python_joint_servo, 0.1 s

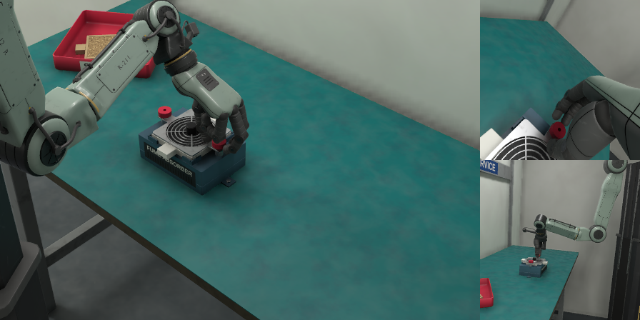R joints 19 4 101 -38 -102 81, 437 -253 98, -1 0 -100, -33 -94 0, 33, tips 18 30 148, 31 82 149, 9 83 150, -13 49 73. Torso joints 834. Base. Camera -693 -530 992, 76 16 -63, 21 -98 1
arm.servo_j([0.331, 0.062, 1.759, -0.664, -1.783, 1.419])
arm.gripper.move(0.033)
arm.move_thumb(0.018, 0.030, 0.148)
arm.move_index(0.031, 0.082, 0.149)
arm.move_middle(0.009, 0.083, 0.150)
arm.move_ring(-0.013, 0.049, 0.073)
torso.move(0.834)
base.move(0.000, 0.000, 0.000)

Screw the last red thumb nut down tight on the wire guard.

arm.servo_j([0.371, -0.043, 1.879, -0.592, -1.568, 1.112])
arm.move_thumb(0.019, 0.030, 0.148)
arm.move_index(0.032, 0.082, 0.149)
arm.move_middle(0.009, 0.082, 0.150)
arm.move_ring(-0.013, 0.048, 0.079)
